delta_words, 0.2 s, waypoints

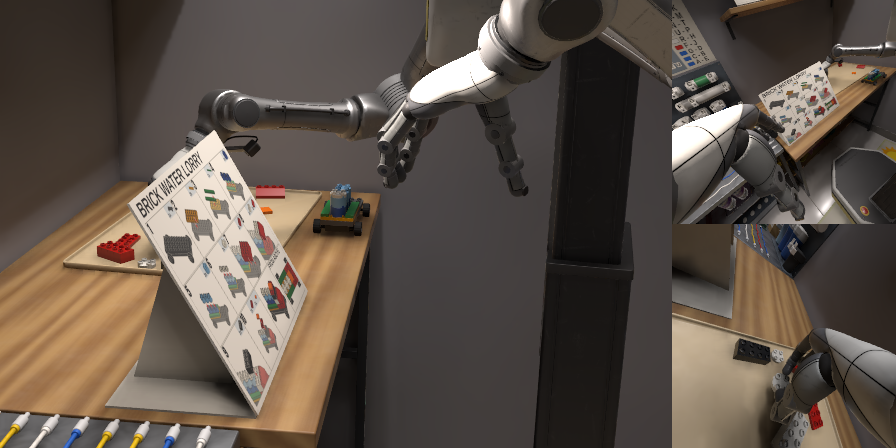R -275 529 1637, -10 99 8, -67 -1 -74, 13, tips 16 29 122, 18 69 124, 7 48 72, -11 45 64. L 127 233 929, 15 94 30, 90 0 -44, 104, tips 9 10 133, 25 -112 135, 6 -113 135, -11 -113 131. Base. Camera 578, 1 30 95, 100 -2 0

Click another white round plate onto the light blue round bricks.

R right 44 up 21 away 27 tipnear 2 cw 13 close 13t500507498i501493497m500500497r500501498 L right 0 tipaway 0i500500500 B500500500
